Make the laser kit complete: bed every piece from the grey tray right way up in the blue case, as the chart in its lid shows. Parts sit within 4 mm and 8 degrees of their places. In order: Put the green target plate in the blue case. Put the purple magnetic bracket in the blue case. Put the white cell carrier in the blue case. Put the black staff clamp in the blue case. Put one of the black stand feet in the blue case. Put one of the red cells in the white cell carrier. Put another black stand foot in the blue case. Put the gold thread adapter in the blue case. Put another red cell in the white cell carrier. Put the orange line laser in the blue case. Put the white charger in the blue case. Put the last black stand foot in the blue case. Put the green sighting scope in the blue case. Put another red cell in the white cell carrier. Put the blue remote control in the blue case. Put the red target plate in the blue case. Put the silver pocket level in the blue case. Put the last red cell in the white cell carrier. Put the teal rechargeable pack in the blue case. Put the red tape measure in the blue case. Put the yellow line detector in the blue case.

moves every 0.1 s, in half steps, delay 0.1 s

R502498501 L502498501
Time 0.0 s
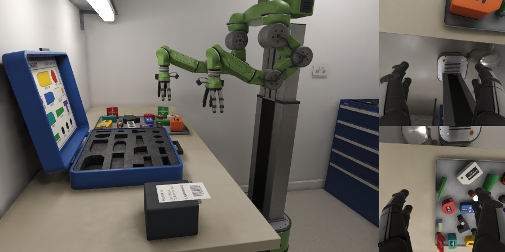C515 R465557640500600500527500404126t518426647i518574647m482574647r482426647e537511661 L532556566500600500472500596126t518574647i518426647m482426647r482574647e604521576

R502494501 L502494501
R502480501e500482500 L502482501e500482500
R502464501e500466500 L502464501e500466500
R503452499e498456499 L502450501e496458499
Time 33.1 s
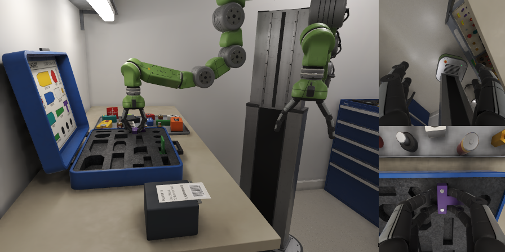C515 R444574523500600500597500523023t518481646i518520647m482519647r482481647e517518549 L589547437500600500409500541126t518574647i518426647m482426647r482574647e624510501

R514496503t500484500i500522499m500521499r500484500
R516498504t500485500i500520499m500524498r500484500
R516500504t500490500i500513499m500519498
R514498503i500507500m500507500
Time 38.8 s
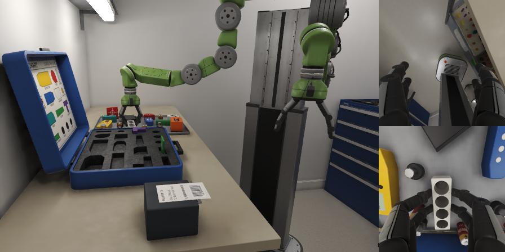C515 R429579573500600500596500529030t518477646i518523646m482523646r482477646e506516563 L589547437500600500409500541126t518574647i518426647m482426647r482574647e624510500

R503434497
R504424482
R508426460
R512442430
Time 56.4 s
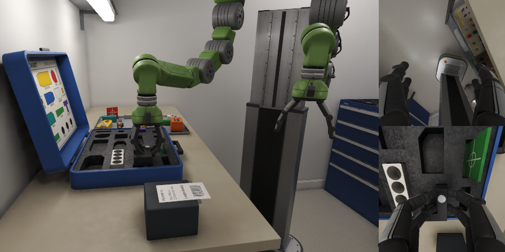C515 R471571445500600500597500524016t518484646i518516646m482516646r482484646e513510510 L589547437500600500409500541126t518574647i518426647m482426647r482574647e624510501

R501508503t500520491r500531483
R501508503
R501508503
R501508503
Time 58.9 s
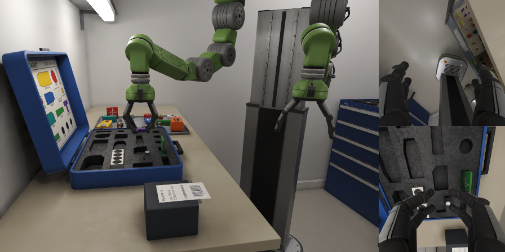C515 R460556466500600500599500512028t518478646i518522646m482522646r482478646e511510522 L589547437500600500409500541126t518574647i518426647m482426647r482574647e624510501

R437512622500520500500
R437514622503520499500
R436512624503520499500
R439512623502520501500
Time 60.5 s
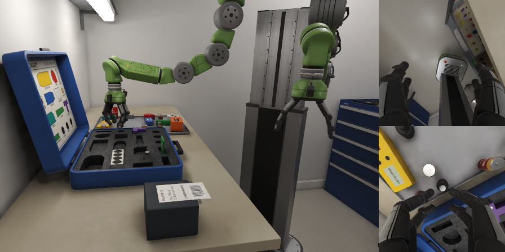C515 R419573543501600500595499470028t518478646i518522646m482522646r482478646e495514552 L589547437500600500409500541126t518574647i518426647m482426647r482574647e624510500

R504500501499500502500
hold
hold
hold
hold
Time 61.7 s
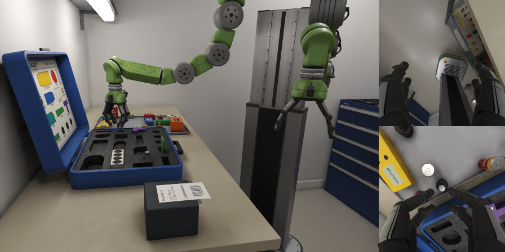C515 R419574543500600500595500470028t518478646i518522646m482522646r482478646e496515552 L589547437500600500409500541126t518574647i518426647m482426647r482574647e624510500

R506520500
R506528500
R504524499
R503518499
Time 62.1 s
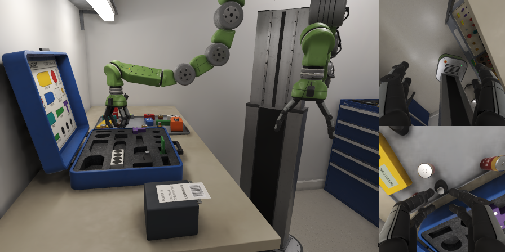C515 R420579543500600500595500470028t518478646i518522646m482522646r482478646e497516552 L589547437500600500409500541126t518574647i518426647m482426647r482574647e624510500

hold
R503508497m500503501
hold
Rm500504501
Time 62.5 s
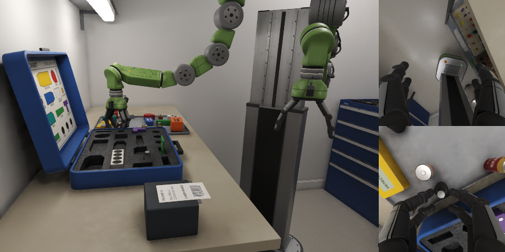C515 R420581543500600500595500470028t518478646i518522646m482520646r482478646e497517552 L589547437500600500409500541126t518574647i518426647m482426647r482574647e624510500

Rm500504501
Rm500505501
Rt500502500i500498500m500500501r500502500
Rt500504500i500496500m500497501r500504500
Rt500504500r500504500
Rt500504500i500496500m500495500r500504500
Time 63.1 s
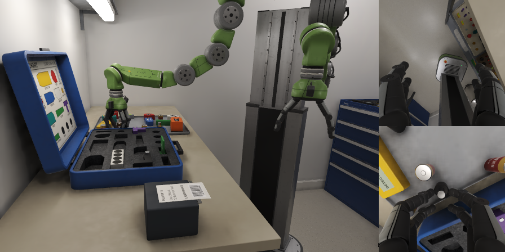C515 R420581543500600500595500470023t518480646i518520646m482518647r482480646e497517552 L589547437500600500409500541126t518574647i518426647m482426647r482574647e624510500

Rt500504500i500496500m500495500r500504500
Rt500504500i500496500m500495500r500504500
Rt500504500i500496500m500495500r500504500
Rt500504500i500496500m500497500r500504500
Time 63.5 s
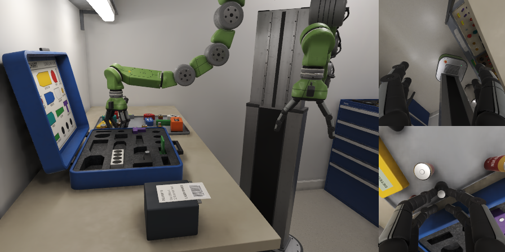C515 R420581543500600500595500470015t518485646i518516646m482512647r482484646e497517552 L589547437500600500409500541126t518574647i518426647m482426647r482574647e624510500

Rt500499500i500501500r500504500
Rt500501500i500499500r500501500
Rt500505498i500492497m500493497r500505498
Rt500510496i500486494m500487494r500511495
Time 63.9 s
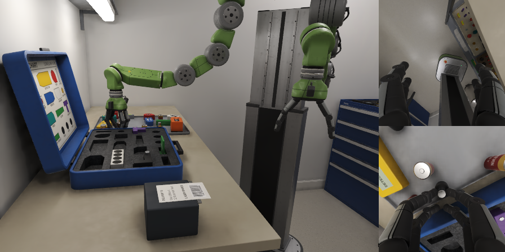C515 R420581542500600500595500470014t518485647i518516647m482510646r482488646e497517552 L589547437500600500409500541126t518574647i518426647m482426647r482574647e624510500

R502496501t500512495i500483493m500485493r500514494
R502486501r500511495
R504472501t500512495
R504452501
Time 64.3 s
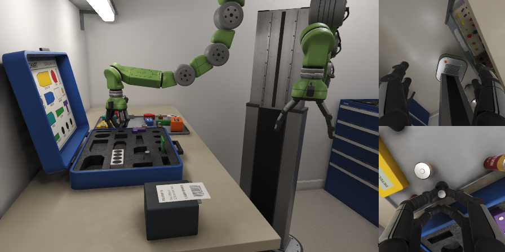C515 R420579543500600500595500470011t518487646i518514646m482504644r482492644e497517552 L589547437500600500409500541126t518574647i518426647m482426647r482574647e624510500

R504432499
R516422491500496500500i500484493
R533424478500490500500
R557440459501484498500
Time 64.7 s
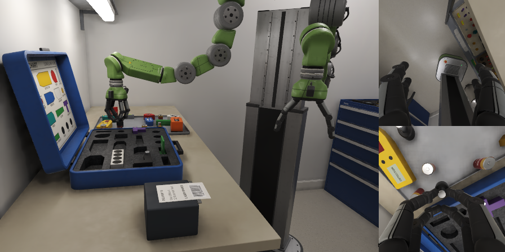C515 R422565541499600500596501472011t518487646i518514646m482504644r482492644e499514551 L589547437500600500409500541126t518574647i518426647m482426647r482574647e624510500

R579460441501478498500
R596478428501474498500
R607492422501470498500
R610498418501468498500
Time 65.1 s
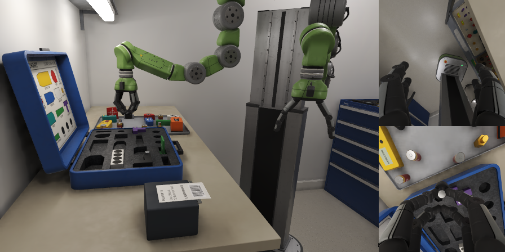C515 R440557528499600500599501488011t518487646i518514646m482504644r482492644e514516548 L589547437500600500409500541126t518574647i518426647m482426647r482574647e624510500

R610502418501468498500
R606508423499470497500
R597516431499472497500
R577524445499478497500
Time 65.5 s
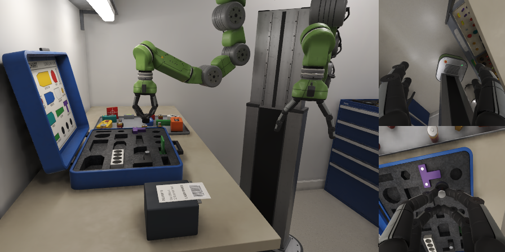C515 R463558511498600500599501511011t518487646i518514646m482504644r482492644e528518548 L589547437500600500409500541126t518574647i518426647m482426647r482574647e624510500

R557530461499484497500
R531528479499490497500
R513520492
R504510499
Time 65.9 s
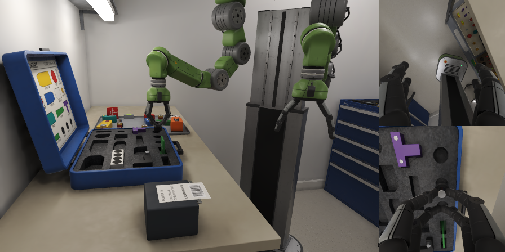C515 R473564503500600500598500522011t518487646i518514646m482504644r482492644e532521549 L589547437500600500409500541126t518574647i518426647m482426647r482574647e624510500

hold
R501500503
hold
hold
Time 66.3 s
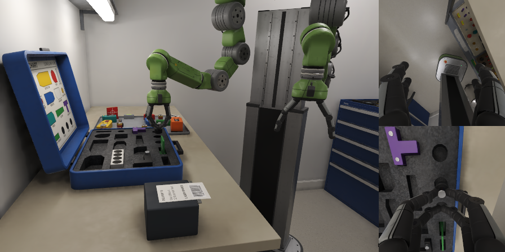C515 R473566503500600500598500522011t518487646i518514646m482504644r482492644e532522549 L589547437500600500409500541126t518574647i518426647m482426647r482574647e624510500

R502498501
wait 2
R501498503
hold
R501500503
hold
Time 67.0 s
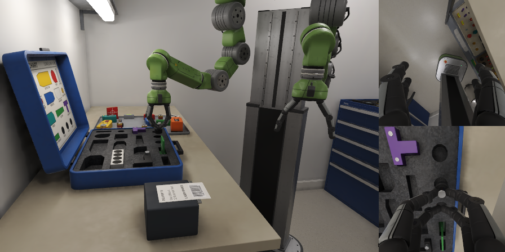C515 R473566503500600500598500522011t518487646i518514646m482504644r482492644e532522549 L589547437500600500409500541126t518574647i518426647m482426647r482574647e624510500

R499498502
hold
R501500503
R498506506
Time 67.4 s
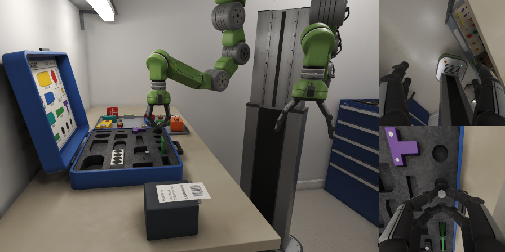C515 R473566503500600500598500522011t518487646i518514646m482504644r482492644e532522549 L589547437500600500409500541126t518574647i518426647m482426647r482574647e624510500

R497508508
R499508504
R502508501
R502506501
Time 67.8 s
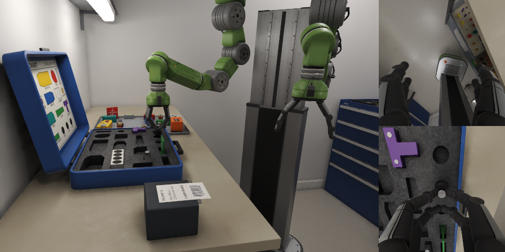C515 R472568504500600500598500522011t518487646i518514646m482504644r482492644e532523549 L589547437500600500409500541126t518574647i518426647m482426647r482574647e624510500

hold
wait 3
R502500501
R502502501
R500502500
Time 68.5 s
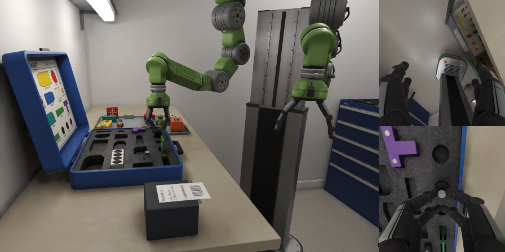C515 R472569504500600500598500522011t518487646i518514646m482504644r482492644e532523549 L589547437500600500409500541126t518574647i518426647m482426647r482574647e624510500

R500506500
R501508503
R501508503
R502506501
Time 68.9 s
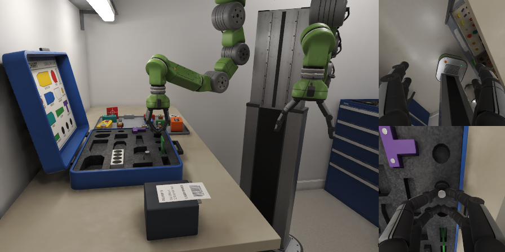C515 R472570504500600500598500522011t518487646i518514646m482504644r482492644e532524549 L589547437500600500409500541126t518574647i518426647m482426647r482574647e624510500

R502508501
R502508501
R501508503
R502506501
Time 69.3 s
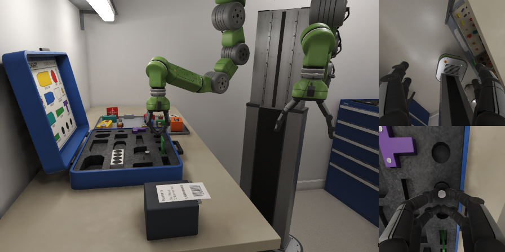C515 R472573504500600500598500522011t518487646i518514646m482504644r482492644e533525550 L589547437500600500409500541126t518574647i518426647m482426647r482574647e624510500

R502508501
hold
R501502503
hold
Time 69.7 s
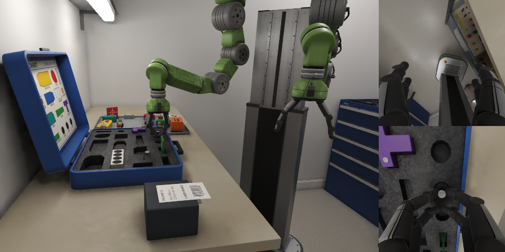C515 R472574504500600500598500522011t518487646i518514646m482504644r482492644e533525550 L589547437500600500409500541126t518574647i518426647m482426647r482574647e624510500

hold
R502500501t500509497i500488496m500492497r500508497
R502502501t500503499i500496499m500497499r500503499
R502500501t500499500i500501500m500501500r500499500
R501498503t500499500i500501500m500501500r500499500
R501496503t500498500i500502500m500502500r500498500
R502494501t500498500i500502500m500502500r500498500
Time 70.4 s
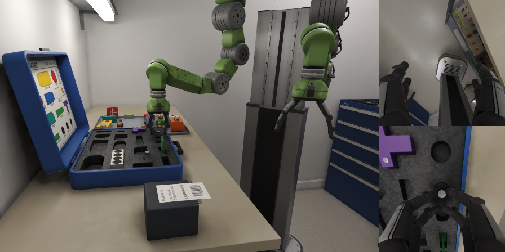C515 R472574504500600500598500522015t518485647i518516647m482506644r482490645e533525550 L589547437500600500409500541126t518574647i518426647m482426647r482574647e624510500

R502484501t500494499i500505499m500508500r500494500
R501472504t500496500i500504500m500511501r500493501
R493460514500504500500t500497500i500502500m500511502r500493501
R484452528500510500500m500508502r500495502
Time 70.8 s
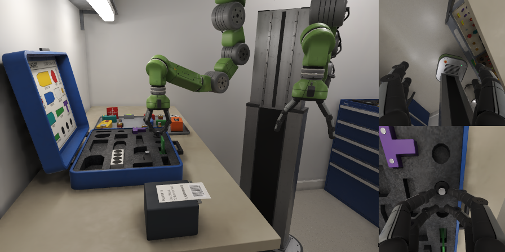C515 R471568505500600500598500520023t518481646i518520646m482515645r482484645e532523550 L589547437500600500409500541126t518574647i518426647m482426647r482574647e624510500

R470456555500518500500r500496501
R456468582501526498500
R447486606503534499500m500502500
R442500619502540501500
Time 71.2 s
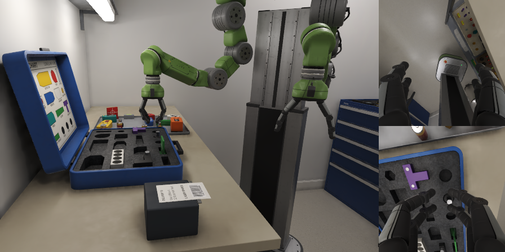C515 R462561522500600500600500501023t518480646i518520646m482519646r482480646e530520552 L589547437500600500409500541126t518574647i518426647m482426647r482574647e624510500

R445512625502540501500
R453520619502536501500
R465530596502528501500
R477534570502522501500
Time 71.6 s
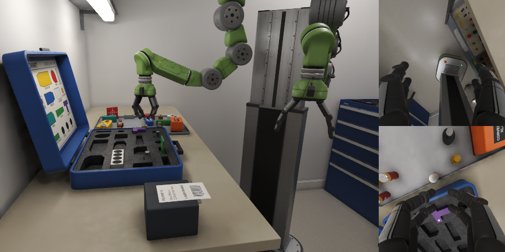C515 R452566546501600499597499475023t518480646i518520646m482520646r482480646e526521556 L589547437500600500409500541126t518574647i518426647m482426647r482574647e624510500

R488530540
R496522518501504503500
R501512504501502503500
hold
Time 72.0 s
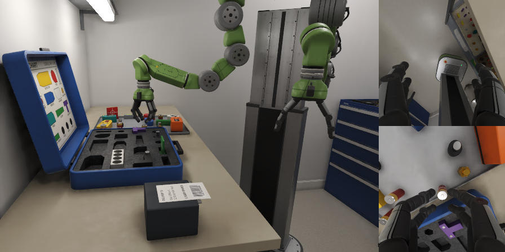C515 R450571552500600500595500469023t518480646i518520646m482520646r482480646e525523557 L589547437500600500409500541126t518574647i518426647m482426647r482574647e624510500

hold
R504492501500498500500t500501500i500499500m500498500r500501500
R504484501500494500500t500503499i500496499m500496499r500504499
R501482503500484500500t500501500i500499500m500499500r500501500
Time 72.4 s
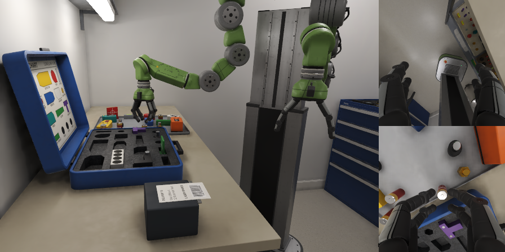C515 R450569552500600500596500471021t518481646i518519646m482519646r482481646e525523557 L589547437500600500409500541126t518574647i518426647m482426647r482574647e624510500

R501488503500474500500t500503499i500495499m500496499r500505499
R503498503500470500500t500499501i500501501m500501501r500499501
R504506501500474500500
R502512501500484500500
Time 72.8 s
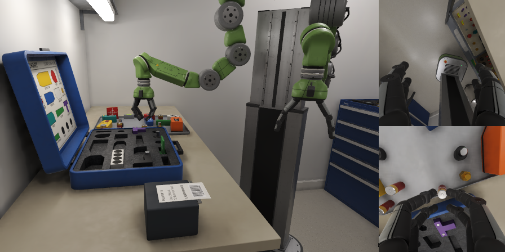C515 R450569552500600500600500491019t518482647i518517646m482518646r482482647e525522557 L589547437500600500409500541126t518574647i518426647m482426647r482574647e624510500

R502514501500492500500r500499500
R502508501
R502502501
hold
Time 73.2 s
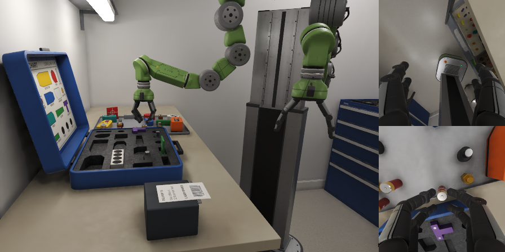C515 R450571552500600500600500495021t518481647i518518647m482518647r482482647e525523557 L589547437500600500409500541126t518574647i518426647m482426647r482574647e624510500

hold
R502504501
R503510499
R503520497500498500500
R503528497
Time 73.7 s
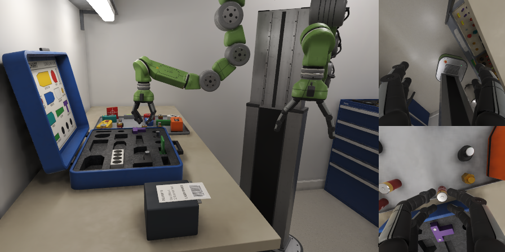C515 R450574551500600500600500495021t518481647i518518647m482518647r482482647e526524557 L589547437500600500409500541126t518574647i518426647m482426647r482574647e624510500

R501524498
R502516501
R502508501
R501502503
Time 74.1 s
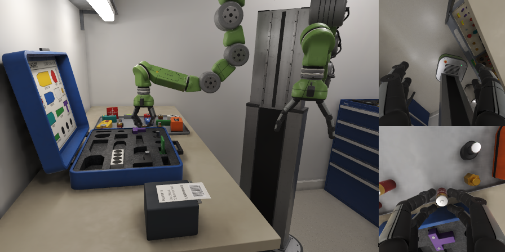C515 R450578551501600500600499495021t518481647i518518647m482518647r482482647e526525556 L589547437500600500409500541126t518574647i518426647m482426647r482574647e624510500

hold
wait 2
Rt500506500i500495500m500495500r500505500
hold
Rt500506500i500495500m500494500r500505500
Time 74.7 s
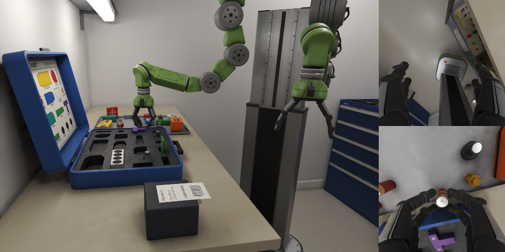C515 R450578551500600500600500495016t518484647i518516647m482517647r482483647e526525557 L589547437500600500409500541126t518574647i518426647m482426647r482574647e624510500

Rt500506500i500494500m500494500r500505500
Rt500506500i500495500m500494500r500505500
Rt500506500i500494500m500494500r500505500
Rt500505500i500494500m500494500r500505500
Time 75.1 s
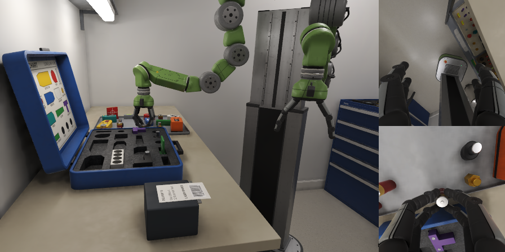C515 R450578551500600500600500495003t518492647i518510647m482510647r482489647e526525557 L589547437500600500409500541126t518574647i518426647m482426647r482574647e624510500

Ri500494500m500495500r500505500
Rt500503499i500497499m500497499r500503499
Rt500507497i500491496m500491496r500508497
Rt500509496i500488494m500488494r500511495
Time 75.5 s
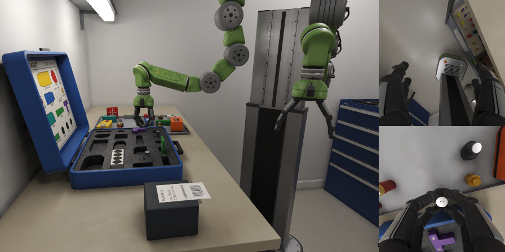C515 R450578551500600500600500495000t519494647i518507648m482507647r482492647e526525557 L589547437500600500409500541126t518574647i518426647m482426647r482574647e624510500

Rt500511494i500484492m500485492r500514493
Rt500511495m500485493
Ri500485493
R502492501
